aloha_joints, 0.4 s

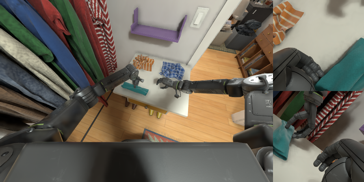R joints 80 48 -131 83 56 27 23, 544 -166 880, 28 38 -88, 52 71 47, 30, tips 13 18 105, 18 61 105, 3 61 105, -10 61 102, -23 63 92. L joints 53 11 -67 68 41 -71 29, 558 21 857, -27 11 -96, -88 38 29, 26, tips 13 -20 104, 18 -58 106, 3 -59 105, -10 -59 102, -23 -60 92. Torso joints 799. Base. Head 0 57. Camera 124 25 1457, 54 -1 -84, 0 -100 2
[0.917, 0.187, -1.171, 1.192, 0.709, -1.240, 0.505, 0.32, 0.013, -0.020, 0.104, 0.018, -0.058, 0.106, 0.003, -0.059, 0.105, -0.010, -0.059, 0.102, -0.023, -0.060, 0.092, 1.400, 0.841, -2.286, 1.455, 0.976, 0.478, 0.403, 0.37, 0.013, 0.018, 0.105, 0.018, 0.061, 0.105, 0.003, 0.061, 0.105, -0.010, 0.061, 0.102, -0.023, 0.063, 0.092, 0.799, 0.000, 0.000, 0.000, 0.001, 1.000]

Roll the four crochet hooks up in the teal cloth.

[0.946, 0.207, -1.224, 1.221, 0.751, -1.250, 0.541, 0.15, 0.013, -0.025, 0.104, 0.018, -0.049, 0.106, 0.003, -0.051, 0.105, -0.010, -0.051, 0.102, -0.023, -0.052, 0.092, 1.401, 0.842, -2.285, 1.457, 0.976, 0.476, 0.402, 0.38, 0.013, 0.017, 0.104, 0.017, 0.061, 0.105, 0.003, 0.061, 0.106, -0.011, 0.061, 0.102, -0.023, 0.063, 0.092, 0.798, 0.000, 0.000, 0.000, 0.001, 0.999]
